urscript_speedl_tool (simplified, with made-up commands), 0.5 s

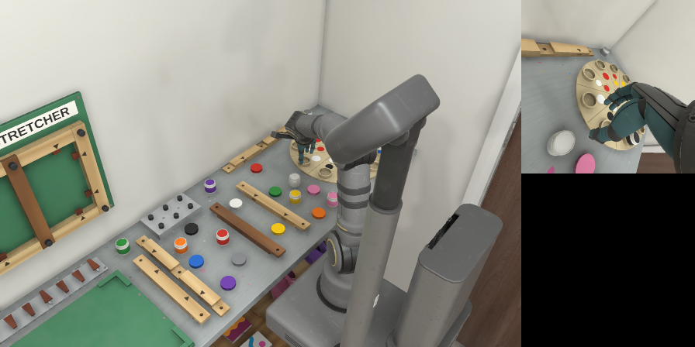R 133 935 1168, 0 100 0, 43 0 90, 50, tips 13 8 105, 18 70 106, 3 70 106. Base. Camera 1019, -1 65 76, 100 1 0

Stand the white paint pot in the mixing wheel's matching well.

speedl(in_tool([0.026, -0.091, 0.033, 0.00, 0.00, 0.08]), a=5)
rq_move(98)
set_thumb([0.000, 0.000, 0.000])
set_index([0.000, 0.000, 0.000])
set_middle([0.000, 0.000, 0.000])
set_base([0.000, 0.000, 0.000])
